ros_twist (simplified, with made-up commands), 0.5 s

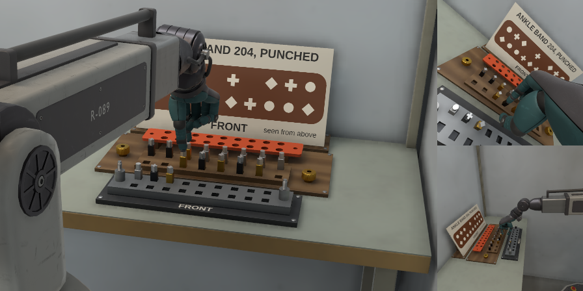R 701 207 88, 1 0 -100, 94 35 1, 8, tips 15 28 122, 15 67 123, 6 36 87, -8 32 78, -18 32 70. Base. Camera -280 -465 604, 78 48 -41, 53 -84 3

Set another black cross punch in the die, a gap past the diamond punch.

twist: {linear: {x: 0.088, y: -0.005, z: -0.082}, angular: {x: 0.00, y: 0.03, z: 0.03}}
gripper: {position: 0.009}
thumb: {thumb_x: 0.000, thumb_y: 0.000, thumb_z: 0.000}
index: {index_x: 0.000, index_y: 0.000, index_z: 0.000}
middle: {middle_x: 0.000, middle_y: 0.000, middle_z: 0.000}
ring: {ring_x: 0.000, ring_y: 0.000, ring_z: 0.000}
little: {little_x: 0.000, little_y: 0.000, little_z: 0.000}
cmd_vel: {linear: {x: 0.000, y: 0.000}, angular: {z: 0.000}}
